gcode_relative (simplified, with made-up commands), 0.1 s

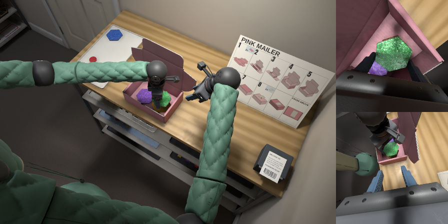R 741 -411 228, -3 57 -82, 100 -2 -6, 50. L 729 -243 65, 0 1 -100, -87 -48 -1, 86. Base. Camera 216 -646 1095, 40 28 -87, 54 -84 -2

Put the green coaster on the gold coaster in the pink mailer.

T2 G91 G1 X-0.3 Y-0.1 Z-10.6 A0.0 B0.0 C0.0 S77.9
